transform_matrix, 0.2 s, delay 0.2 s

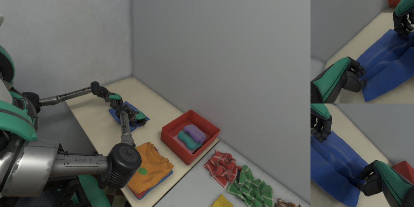R 529 4 16, 3 1 -100, 97 23 3, 13, tips 15 35 124, 21 62 125, 4 63 125, -13 62 122, -28 63 109. L 509 205 17, 2 0 -100, -100 3 -2, 12, tips 15 -36 123, 21 -62 125, 4 -64 125, -13 -62 122, -28 -64 109. Base. Camera 166 -516 707, 54 55 -63, 76 -65 8
right matrix: -0.235 0.972 0.031 0.529 0.972 0.235 0.007 0.004 0.000 0.032 -0.999 0.016; gripper: 0.013; thumb: 0.015 0.035 0.124; index: 0.021 0.062 0.125; middle: 0.004 0.063 0.125; ring: -0.013 0.062 0.122; little: -0.028 0.063 0.109
left matrix: -0.034 -0.999 0.023 0.509 -0.999 0.034 0.000 0.205 -0.001 -0.023 -1.000 0.017; gripper: 0.012; thumb: 0.015 -0.036 0.123; index: 0.021 -0.062 0.125; middle: 0.004 -0.064 0.125; ring: -0.013 -0.062 0.122; little: -0.028 -0.064 0.109
base: 0.000 0.000 0.000

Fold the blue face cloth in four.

right matrix: -0.234 0.972 0.024 0.528 0.972 0.234 0.003 0.003 -0.003 0.024 -1.000 0.010; gripper: 0.000; thumb: 0.017 0.051 0.118; index: 0.020 0.052 0.123; middle: 0.004 0.058 0.123; ring: -0.013 0.056 0.122; little: -0.028 0.059 0.109
left matrix: -0.034 -0.999 0.017 0.508 -0.999 0.035 0.002 0.205 -0.002 -0.017 -1.000 0.011; gripper: 0.000; thumb: 0.017 -0.052 0.118; index: 0.020 -0.052 0.122; middle: 0.004 -0.058 0.123; ring: -0.013 -0.057 0.122; little: -0.028 -0.059 0.109
